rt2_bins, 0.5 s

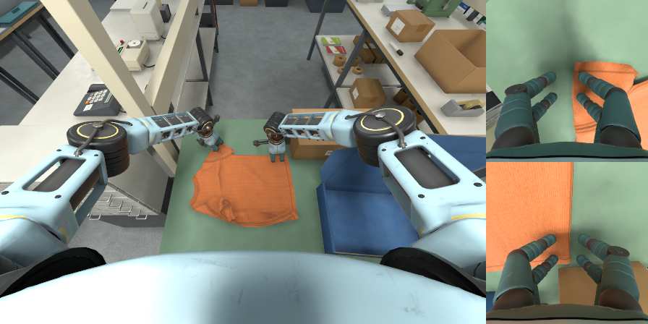R 545 -150 26, 11 -17 -98, 99 1 11, 30, tips 18 -23 131, 19 23 131, -19 23 131, -19 -22 131. L 598 144 28, 25 0 -97, -47 -87 -12, 30, tips 19 23 131, 19 -23 131, -19 -24 131, -19 23 131. Base. Head 0 60. Camera 122 0 697, 49 0 -87, 0 -100 0

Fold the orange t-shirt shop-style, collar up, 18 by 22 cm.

0 128 128 129 128 128 128 186 128 128 128 128 128 128 128 128 128 128 128 128 129 128 128 128 130 129 186 128 128 128 128 128 128 128 128 128 128 128 128 128 128 128 128 128
